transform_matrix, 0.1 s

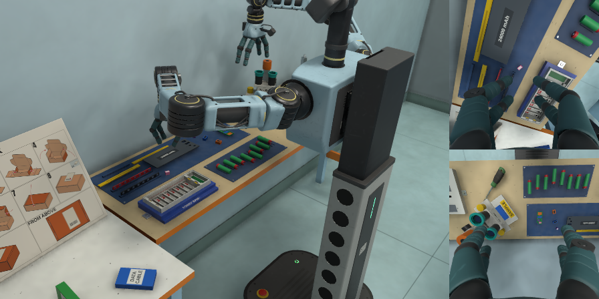R 456 -131 317, 0 0 -100, 0 100 0, 112, tips 19 -66 131, 19 66 131, -19 66 131, -19 -66 131. L 440 319 145, -1 -1 -100, -91 -42 1, 31, tips 19 21 131, 19 -26 131, -19 -26 131, -19 26 131. Base. Camera -564 1216 901, 56 -66 -51, -75 -66 3
right matrix: -1.000 0.000 -0.001 0.456 0.000 1.000 0.000 -0.131 0.001 0.000 -1.000 0.317; gripper: 0.112; thumb: 0.019 -0.066 0.131; index: 0.019 0.066 0.131; middle: -0.019 0.066 0.131; ring: -0.019 -0.066 0.131
left matrix: 0.417 -0.909 -0.009 0.440 -0.909 -0.417 -0.009 0.319 0.004 0.012 -1.000 0.145; gripper: 0.031; thumb: 0.019 0.021 0.131; index: 0.019 -0.026 0.131; middle: -0.019 -0.026 0.131; ring: -0.019 0.026 0.131
base: 0.000 0.000 0.000

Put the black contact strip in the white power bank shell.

right matrix: -1.000 0.000 -0.003 0.456 0.000 1.000 0.000 -0.130 0.003 0.000 -1.000 0.317
left matrix: 0.107 -0.994 -0.003 0.457 -0.994 -0.107 0.002 0.363 -0.002 0.003 -1.000 0.092; gripper: 0.015; thumb: 0.019 0.015 0.131; index: 0.019 -0.015 0.131; middle: -0.019 -0.015 0.131; ring: -0.019 0.015 0.131
